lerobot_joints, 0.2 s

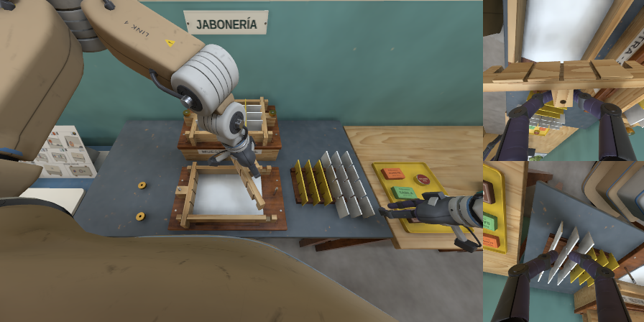R joints 66 79 -73 128 -67 -12 9, 330 -364 132, 28 19 -94, -58 82 0, 16, tips 0 -16 146, 0 16 147. L joints 109 11 -111 120 -56 -8 57, 340 51 177, 20 -24 -95, 77 64 0, 23, tips 0 19 145, 0 -20 146. Torso joints 588. Base. Head 15 57. Camera 84 16 604, 52 14 -84, 26 -97 0
{"right_j1.pos": 65.7, "right_j2.pos": 78.9, "right_j3.pos": -72.9, "right_j4.pos": 127.8, "right_j5.pos": -67.4, "right_j6.pos": -12.2, "right_j7.pos": 9.3, "right_grip.pos": 13, "right_thumb_x.pos": 0.0, "right_thumb_y.pos": -16.5, "right_thumb_z.pos": 145.7, "right_index_x.pos": 0.0, "right_index_y.pos": 15.9, "right_index_z.pos": 146.8, "left_j1.pos": 109.2, "left_j2.pos": 10.8, "left_j3.pos": -110.8, "left_j4.pos": 120.2, "left_j5.pos": -56.2, "left_j6.pos": -8.2, "left_j7.pos": 56.9, "left_grip.pos": 18, "left_thumb_x.pos": 0.0, "left_thumb_y.pos": 19.4, "left_thumb_z.pos": 145.2, "left_index_x.pos": 0.0, "left_index_y.pos": -20.4, "left_index_z.pos": 145.7, "t1.pos": 587.9, "forward.pos": 0.0, "left.pos": 0.0, "turn_left.pos": 0.0, "pan.pos": 15.0, "tilt.pos": 57.0}

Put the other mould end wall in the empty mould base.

{"right_j1.pos": 65.7, "right_j2.pos": 78.9, "right_j3.pos": -72.8, "right_j4.pos": 127.8, "right_j5.pos": -67.5, "right_j6.pos": -12.0, "right_j7.pos": 9.3, "right_grip.pos": 12, "right_thumb_x.pos": 0.0, "right_thumb_y.pos": -16.3, "right_thumb_z.pos": 145.8, "right_index_x.pos": 0.0, "right_index_y.pos": 15.6, "right_index_z.pos": 146.9, "left_j1.pos": 107.5, "left_j2.pos": 6.3, "left_j3.pos": -110.1, "left_j4.pos": 113.5, "left_j5.pos": -53.9, "left_j6.pos": -4.7, "left_j7.pos": 46.4, "left_grip.pos": 7, "left_thumb_x.pos": 0.0, "left_thumb_y.pos": -5.4, "left_thumb_z.pos": 133.3, "left_index_x.pos": 0.0, "left_index_y.pos": 15.6, "left_index_z.pos": 126.7, "t1.pos": 587.4, "forward.pos": 0.0, "left.pos": 0.0, "turn_left.pos": 0.0, "pan.pos": 15.0, "tilt.pos": 57.0}
